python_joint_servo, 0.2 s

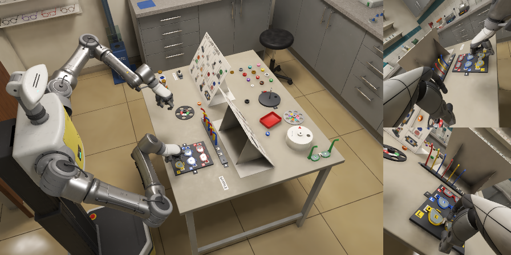R joints 48 28 -80 116 13 -93 95, 533 -1 32, 0 0 -100, 100 -1 0, 16, tips 16 29 122, 17 76 126, 6 47 80, -11 43 71. L joints 57 81 -74 126 64 -36 24, 570 271 153, 0 -1 -100, -72 70 0, 15, tips 16 -29 122, 18 -72 123, 7 -47 80, -11 -44 71. Torso joints 811. Base. Camera 411 -930 1298, 16 65 -74, 95 -31 -7
right.servo_j([0.842, 0.497, -1.399, 2.028, 0.235, -1.625, 1.657])
right.gripper.move(0.016)
right.move_thumb(0.016, 0.029, 0.122)
right.move_index(0.017, 0.076, 0.126)
right.move_middle(0.006, 0.047, 0.080)
right.move_ring(-0.011, 0.043, 0.071)
left.servo_j([0.995, 1.417, -1.296, 2.202, 1.118, -0.636, 0.421])
left.gripper.move(0.015)
left.move_thumb(0.016, -0.029, 0.122)
left.move_index(0.018, -0.072, 0.123)
left.move_middle(0.007, -0.047, 0.080)
left.move_ring(-0.011, -0.044, 0.071)
torso.move(0.811)
base.move(0.000, 0.000, 0.000)

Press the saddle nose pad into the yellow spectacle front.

right.servo_j([0.854, 0.501, -1.382, 2.038, 0.254, -1.637, 1.648])
right.move_thumb(0.016, 0.028, 0.122)
right.move_index(0.017, 0.074, 0.124)
left.servo_j([0.994, 1.417, -1.296, 2.203, 1.117, -0.635, 0.421])
left.move_index(0.017, -0.071, 0.123)
left.move_ring(-0.011, -0.043, 0.071)
